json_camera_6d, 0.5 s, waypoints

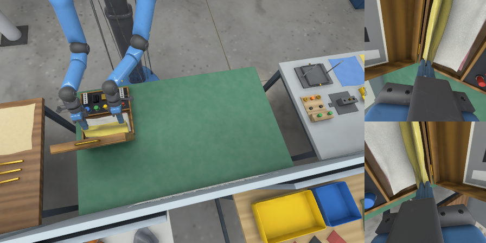R -550 31 1074, 4 73 68, 23 66 -72, 3. L -355 -5 1100, 4 74 68, -21 -66 72, 3. Base. Camera 1166, 7 -34 -94
{"right": {"position": [-0.550, 0.031, 1.074], "rotation": [0.973, -0.185, 0.139, 0.227, 0.658, -0.718], "gripper": 0.003}, "left": {"position": [-0.355, -0.005, 1.100], "rotation": [-0.977, 0.171, -0.129, -0.211, -0.656, 0.725], "gripper": 0.003}, "base": [0.000, 0.000, 0.000]}

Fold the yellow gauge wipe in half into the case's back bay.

{"right": {"position": [-0.551, 0.028, 1.079], "rotation": [0.973, -0.184, 0.139, 0.227, 0.657, -0.719], "gripper": 0.006}, "left": {"position": [-0.356, -0.007, 1.105], "rotation": [-0.977, 0.172, -0.129, -0.211, -0.656, 0.725], "gripper": 0.006}, "base": [0.000, 0.000, 0.000]}
